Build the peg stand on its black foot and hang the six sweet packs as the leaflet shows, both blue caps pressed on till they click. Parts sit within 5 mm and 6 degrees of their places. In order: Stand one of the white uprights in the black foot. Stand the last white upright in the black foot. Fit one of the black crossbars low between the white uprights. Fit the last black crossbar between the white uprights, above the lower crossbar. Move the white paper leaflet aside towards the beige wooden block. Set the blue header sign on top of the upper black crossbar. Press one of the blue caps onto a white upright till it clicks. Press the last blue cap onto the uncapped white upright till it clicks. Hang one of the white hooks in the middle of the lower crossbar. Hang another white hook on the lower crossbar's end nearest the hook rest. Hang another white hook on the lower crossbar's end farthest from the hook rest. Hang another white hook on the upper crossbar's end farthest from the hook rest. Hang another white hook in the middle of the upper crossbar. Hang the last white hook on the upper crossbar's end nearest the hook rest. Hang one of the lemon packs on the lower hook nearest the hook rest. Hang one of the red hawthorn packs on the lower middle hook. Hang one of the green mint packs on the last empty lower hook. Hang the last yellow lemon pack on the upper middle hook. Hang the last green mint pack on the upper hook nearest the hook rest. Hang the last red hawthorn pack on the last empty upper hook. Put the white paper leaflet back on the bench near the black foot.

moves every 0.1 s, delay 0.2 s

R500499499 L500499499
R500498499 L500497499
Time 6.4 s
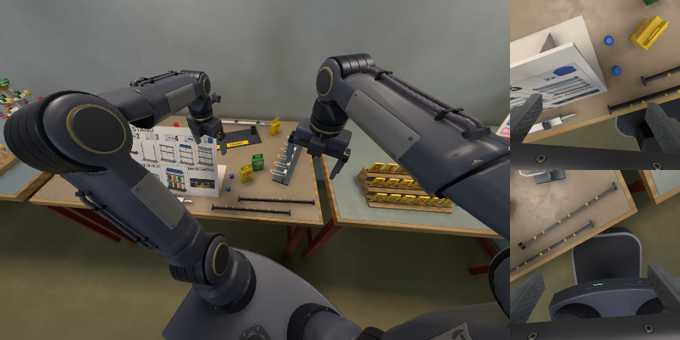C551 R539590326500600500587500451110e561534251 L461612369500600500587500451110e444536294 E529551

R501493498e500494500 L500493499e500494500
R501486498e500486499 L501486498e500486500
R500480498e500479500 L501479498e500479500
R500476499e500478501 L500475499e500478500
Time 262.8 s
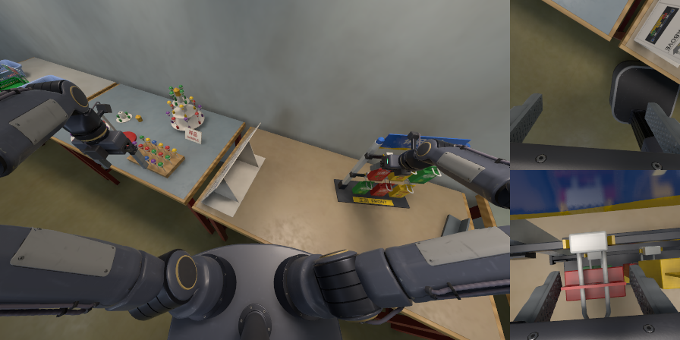C555 R635645355505591542599499489072e613555264 L399610333500600500600500500110e421534259 E500554

R497471486
R489467487500500501500
R477468490500500502497
R461472497499501504500e476481493
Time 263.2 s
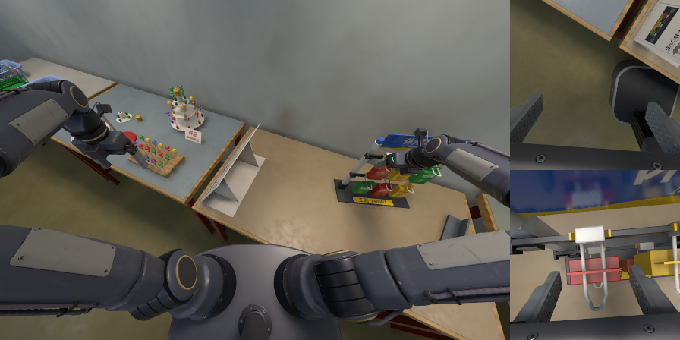C555 R634637352505591542599499489072e608551260 L399610333500600500600500500110e421534259 E500554

R447476502498501505500e476483497
R438480506498501506500e477485500
R435483508498502506500e481488502
R436488510498502507497
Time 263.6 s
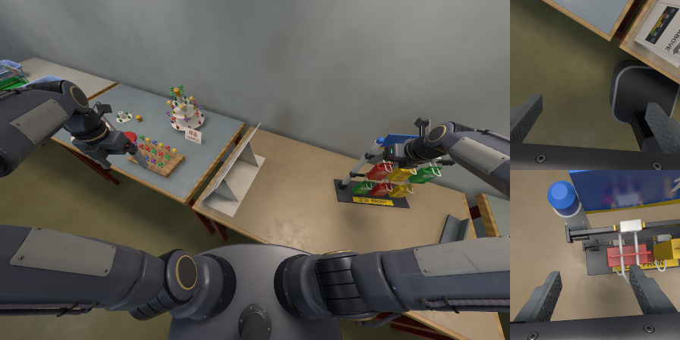C555 R623627350502591541599503488072e598543257 L399610333500600500600500500110e421534260 E500554

R435493511498502508500
R436498512497502508497
R437502513497502508500
R437507515497503509497
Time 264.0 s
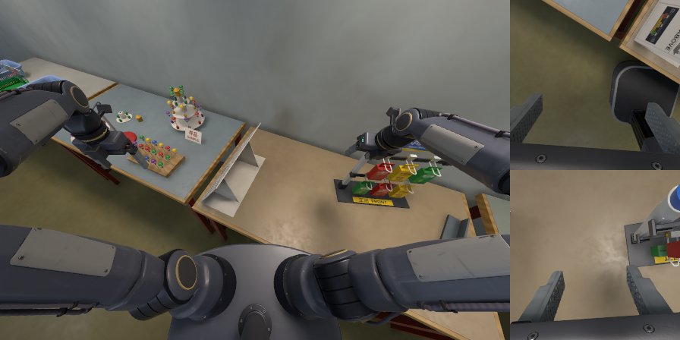C555 R593621355494592538598512485066e593539259 L399610333500600500600500500110e421534259 E500554

R437511516496503510500e517518537
R435513517496503510497e514520544
R436513518496503510500e506519546
R436512517496503509497e497517547
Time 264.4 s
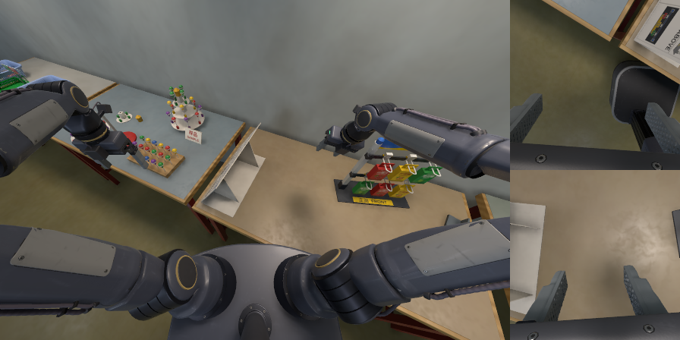C555 R567623361484593534595523480060e599544271 L399610333500600500600500500110e421534259 E500554

R435512515496503509500e491517547
R435509513497503509497e486516544
R433508512496503509500
R435505511496503509497
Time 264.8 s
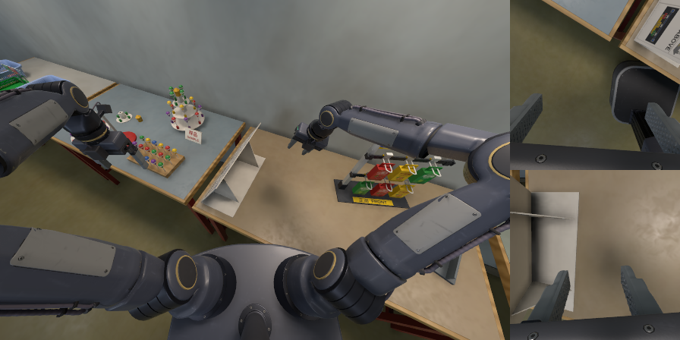C555 R540629368474592529591534475054e598552290 L399610332500600500600500500110e421534259 E500554

R434503510496503509500
R435502508496503508497e470515535
R438501507496502507500e469515532
R452500505497501506500e474512524
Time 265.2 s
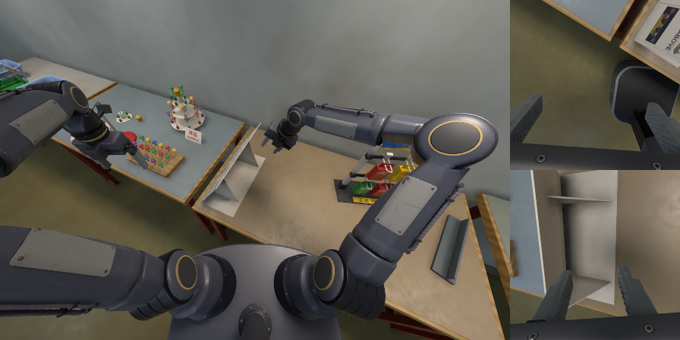C555 R516632373464590525585542469048e589558307 L399610332500600500600500500110e421534259 E500554

R470499503499501504500e483507514
R487499501
R496499499
hold
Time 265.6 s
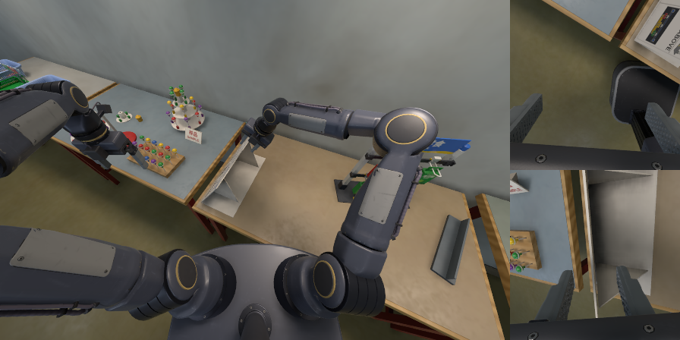C555 R492632376457588521580548464045e578562317 L399610332500600500600500500110e422534259 E500554

hold
hold
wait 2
R502499499
hold
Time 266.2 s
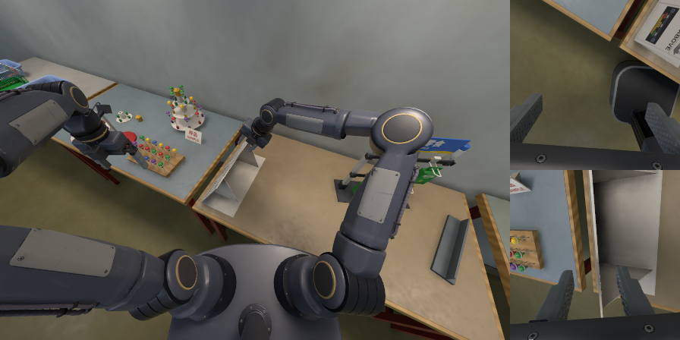C555 R491632376456587521580549464045e577563317 L399610332500600500600500500110e422534259 E500554

hold
hold
R499505502499500501500
R498512504499501502468
R494520506
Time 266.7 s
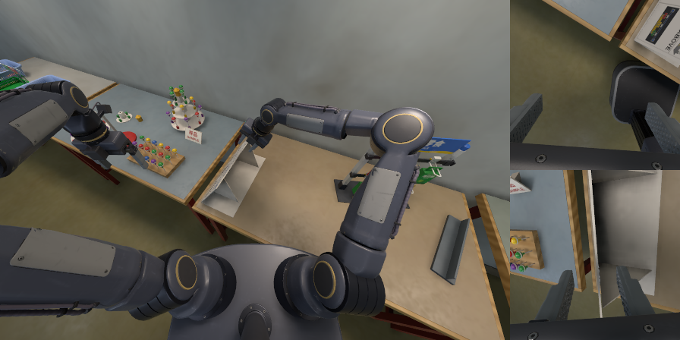C555 R491632376456587521580549464045e577563317 L399610332500600500600500500110e422534259 E500554

R490524506
R487526505
R488524505
R490518503
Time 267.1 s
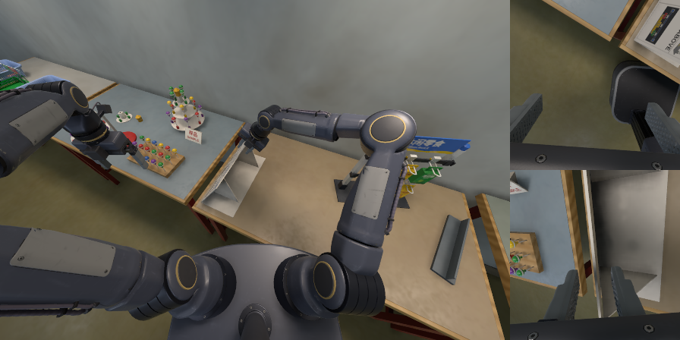C555 R488641379455587521579549463027e575567321 L399610332500600500600500500110e422534259 E500554

R494511502
hold
R500501499
hold
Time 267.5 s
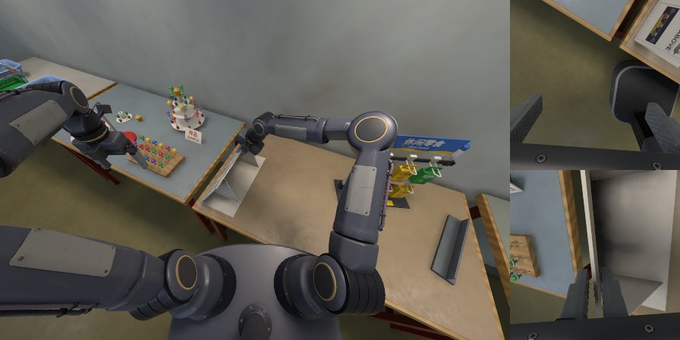C555 R484648380455587521579549463013e571571325 L399610332500600500600500500110e422534259 E500554

R501499499500500500487
hold
hold
hold
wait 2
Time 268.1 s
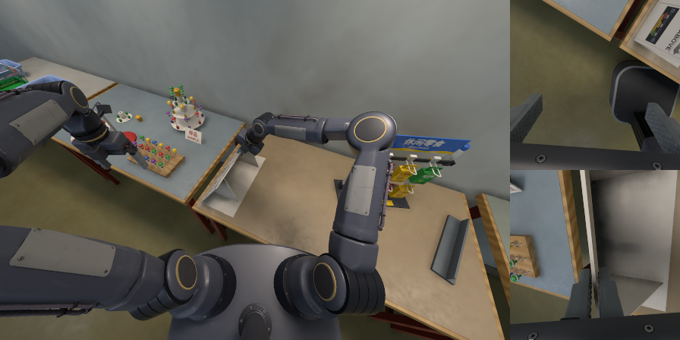C555 R484648380455587521579549463003e571571325 L399610332500600500600500500110e422534259 E500554

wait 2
R501495499
R502489498
R506481496500498500500e508497496
R513478492501494500500
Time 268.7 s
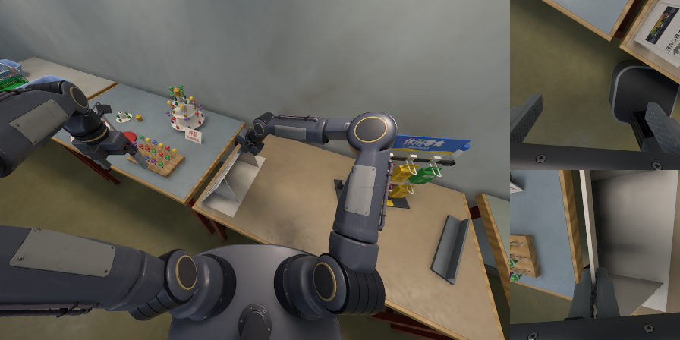C555 R484648380455587521579550463003e571571325 L399610332500600500600500500110e422534259 E500554

R531482483501487498500
R547488474501481496500
R557494468501478495500
R559496466500476496500e545502476
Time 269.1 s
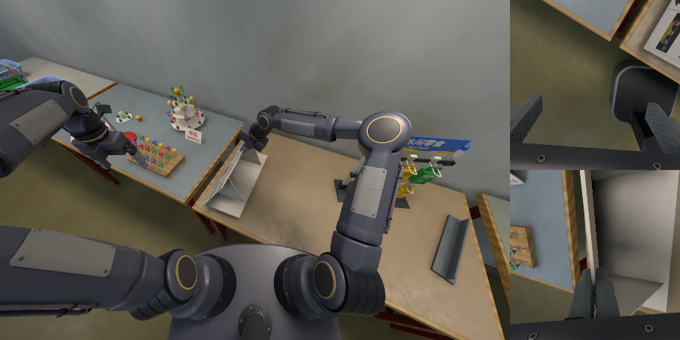C555 R488641378455588518582548468003e577569321 L399610332500600500600500500110e422534259 E500554

R560497466500475496500e544505475
R561497466500475497500e541505472
R561497466500474498500
R559498466499474499500
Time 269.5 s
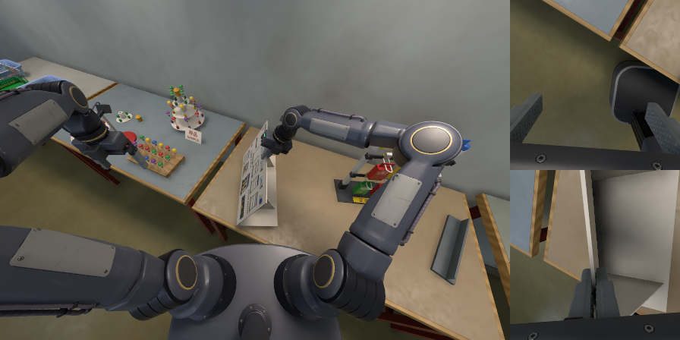C555 R514639364459591502591541501003e595568312 L399610332500600500600500500110e421534259 E500554

R559499466499474499500
R559499465498474500500e527505471
R560498465498473501500e526507470
R562498465497473502500e523507470
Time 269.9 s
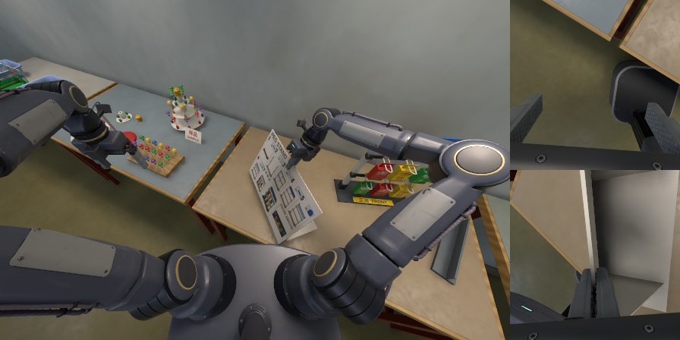C555 R539638350463592486585539535003e609569299 L399610332500600500600500500110e421534259 E500554

R561498466497474502500e519505470
R560498466497475503500e517505471
R557498467497476504500e515505473
R553498470496477504500e512505477
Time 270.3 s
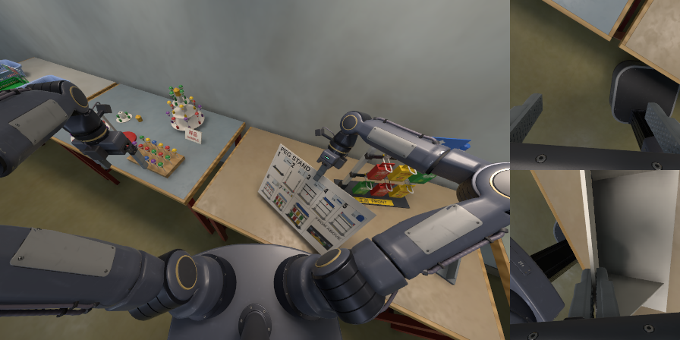C555 R563638336470591470565542563003e618571286 L399610332500600500600500500110e421534259 E500554

R541498477497483503500e508504483
R527498484498489502500
R512498492499495501500
R504499497
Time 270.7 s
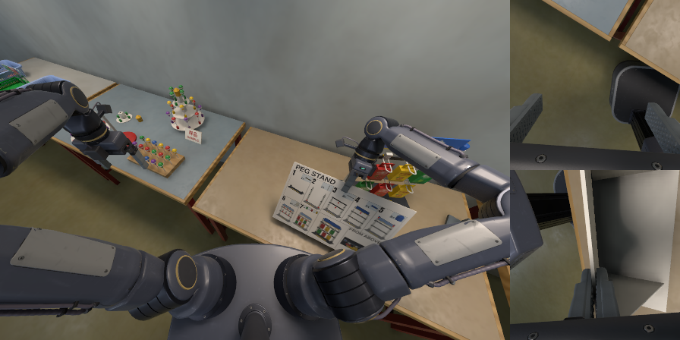C555 R585638325477588458541548578003e623573276 L399610333500600500600500500110e421534259 E500554

hold
hold
hold
hold
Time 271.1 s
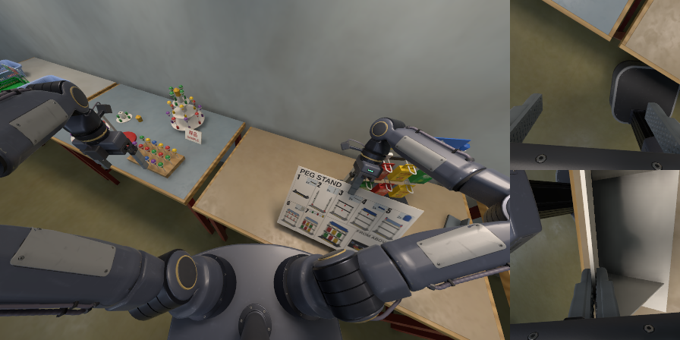C555 R588638323479588457537548579003e624573275 L399610333500600500600500500110e421534259 E500554

R499499498
R498499498
hold
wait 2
R499502499499500500500
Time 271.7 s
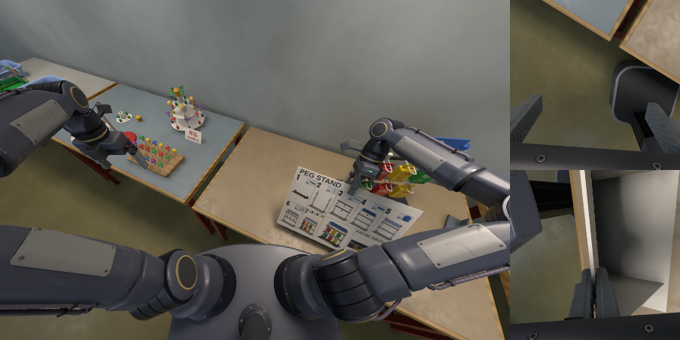C555 R588638323479588457537548579003e624573275 L399610333500600500600500500110e421534259 E500554

R498506499498499500500
R497512499
R496516500498499500500
R497517499
R498515499
